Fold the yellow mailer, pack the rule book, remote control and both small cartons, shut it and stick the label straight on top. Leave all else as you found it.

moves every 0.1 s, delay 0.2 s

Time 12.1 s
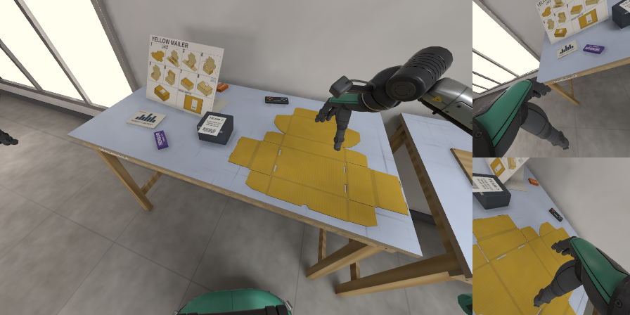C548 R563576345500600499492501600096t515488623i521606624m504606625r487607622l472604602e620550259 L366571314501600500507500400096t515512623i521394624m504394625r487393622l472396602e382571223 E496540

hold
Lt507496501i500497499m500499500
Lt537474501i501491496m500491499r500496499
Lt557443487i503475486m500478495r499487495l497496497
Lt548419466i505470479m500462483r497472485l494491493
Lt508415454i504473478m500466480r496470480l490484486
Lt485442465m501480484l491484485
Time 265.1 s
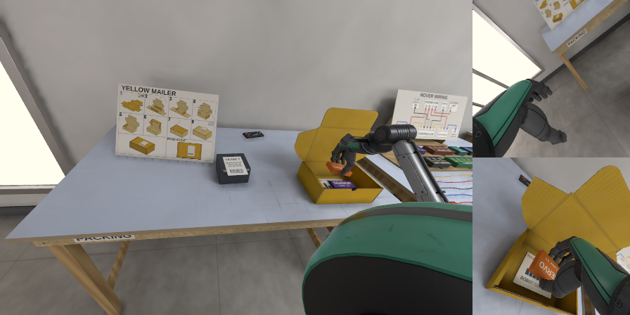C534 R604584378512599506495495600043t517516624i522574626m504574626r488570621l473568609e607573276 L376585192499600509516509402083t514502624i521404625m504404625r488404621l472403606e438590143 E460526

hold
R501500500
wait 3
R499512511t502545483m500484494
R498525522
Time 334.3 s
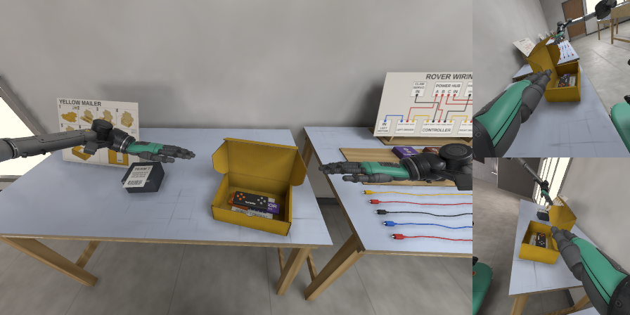C540 R580601329458589485418469548030t556604574i527644597m504653602r483644598l460623585e616567245 L441601353537589474408531476030t555396575i527355595m505347602r483355597l460377585e391537286 E508535

B513512480
hold
hold
hold
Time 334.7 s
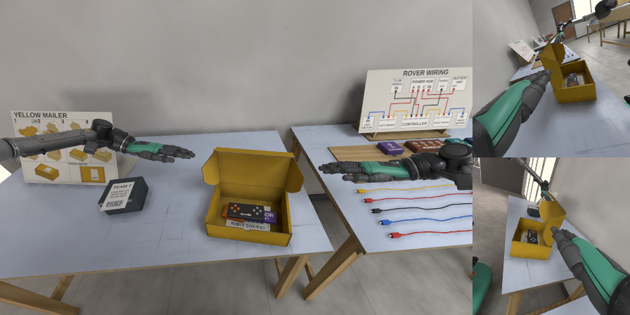C540 R580601329458589485418469549030t556604574i527644597m504653602r483644598l460623585e616567244 L441601352537589474408531476030t555396575i527355595m505347602r483355597l460377585e392537284 E508535

hold
hold
hold
L500499500
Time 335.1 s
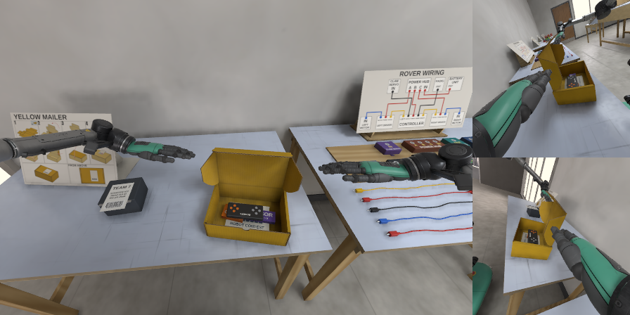C540 R580601330457589485418469548030t556604574i527644597m504653602r483644598l460623585e615567246 L441601353537589474408531476030t555396575i527355595m505347602r483355597l460377585e391537286 E508535

hold
hold
hold
E499502
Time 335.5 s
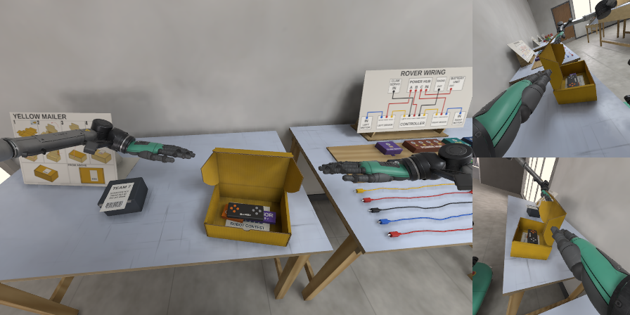C540 R580601329458589485418469548030t556604574i527644597m504653602r483644598l460623585e616567245 L441601353537589474408531476030t555396575i527355595m505347602r483355597l460377585e391537286 E508535

E492516
E481537
E473554
E474552
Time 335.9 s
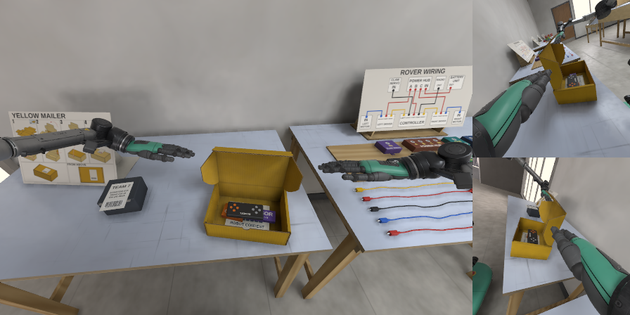C540 R579600330458589485418469548030t556604574i527644597m504653602r483644598l460623585e616567246 L440601352537589474408531475030t555396575i527355595m505347602r483355597l460377585e391537285 E508536

hold
hold
hold
hold
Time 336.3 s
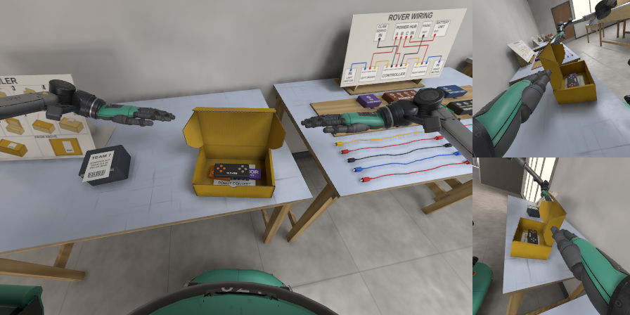C552 R569597340459589481413469539030t556604574i527644597m504653602r483644598l460623585e613563260 L428597348540589478411531466030t555396575i527355595m505347602r483355597l460377585e386533276 E502547

hold
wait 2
R488499524 L508499514
R475499546501498500500 L517498528501500501500
R464499547509491499500 L527500532509507501500
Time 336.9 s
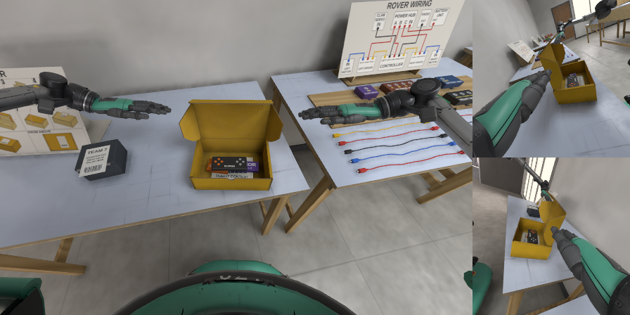C553 R568596341460589480413469538030t556604574i527644597m504653602r483644598l460623585e613563262 L427596348540589479412531465030t555396575i527355595m505347602r483355597l460377585e385532275 E501548

R462500534518484497500 L533501527517514502500
R463499521520484497500 L536500518519516502500
R465498513516487497500 L536498511516513502500
R468499506509493498500 L532499505510507501500
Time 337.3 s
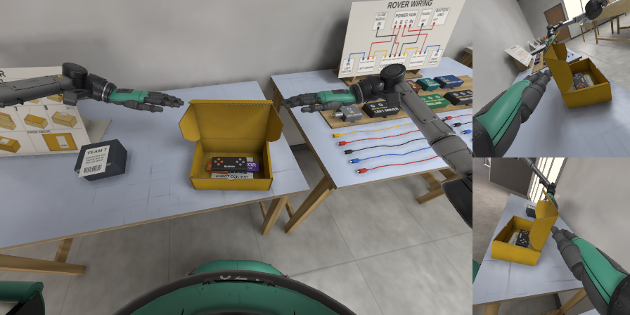C553 R555597357463592486409467524030t556604574i527644597m504653602r483644598l460623585e599563278 L437597359537592486408533478030t555396575i527355595m505347602r483355597l460377585e394534285 E501548

R470499502 L529499501
R473500500501500500500e496503501 L526500499
R477500497502500500500e500503498 L523500496501501500500
R485502487509498500500 L515502486509502500500t499499500
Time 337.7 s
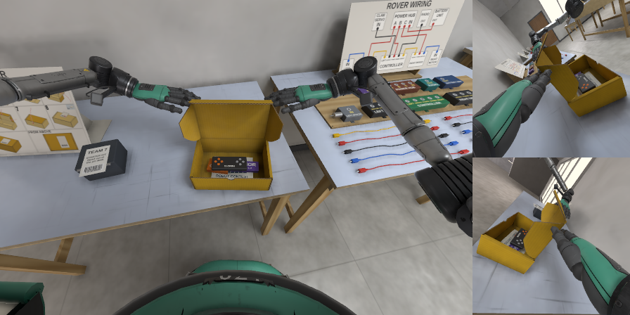C553 R542596362466594496406467508030t556604574i527644597m504653602r483644598l460623585e592564284 L450596363534594496406533494030t555396575i527355595m505347602r483355597l460377585e398534289 E501548

R492506476517496500500 L508505475517503500500t499499500i500501501
R495510469522496499500t498501501 L504509468522504501500
R496513467523495499500 L503512468523505501500t499500500i501501501
R497517470522495499500 L502517470523505501500i502500500
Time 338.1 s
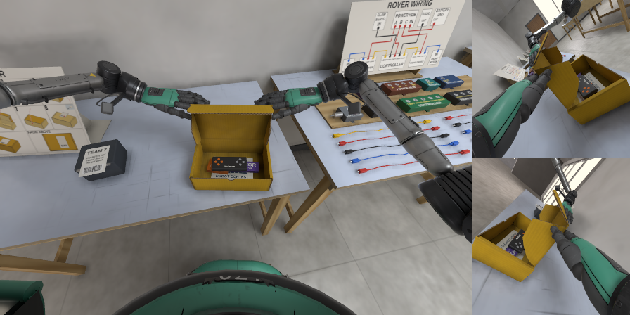C553 R535598357466594506406466501030t557604574i527644597m504653602r483644598l460623585e596568278 L457598358534594506406534500030t556396574i526355595m505347602r483355597l460377585e393533284 E501548

R498521473521495499500t499500501 L502520473521505501500t499500500i503501501
R500524476516497499500t498500501i502500500 L500524476515504501500t498499500
R502525479509498499500 L498525478509502501500t498499500
R503525481501500499500t497502499 L497525481502500501500t497499500i504503503e496504492
